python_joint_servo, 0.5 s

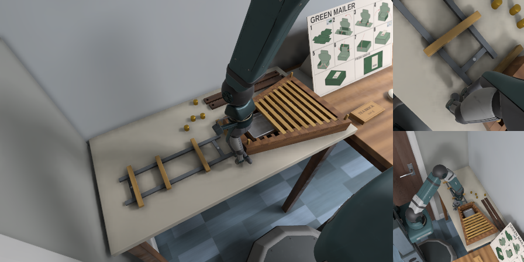R joints -14 46 117 27 15, 384 108 23, -73 -3 -68, 68 -4 -73, 0, tips 34 62 107, 20 42 64, 4 48 120. Torso joints 686. Base. Camera 142 357 594, 58 -25 -78, -49 -87 -9
arm.servo_j([-0.252, 0.807, 2.039, 0.473, 0.263])
arm.gripper.move(0.000)
arm.move_thumb(0.034, 0.062, 0.107)
arm.move_index(0.020, 0.042, 0.064)
arm.move_middle(0.004, 0.048, 0.120)
torso.move(0.686)
base.move(0.000, 0.000, 0.000)

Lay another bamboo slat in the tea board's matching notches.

arm.servo_j([-0.218, 0.866, 1.876, 0.579, 0.228])
arm.move_thumb(0.034, 0.063, 0.106)
arm.move_middle(0.005, 0.049, 0.120)
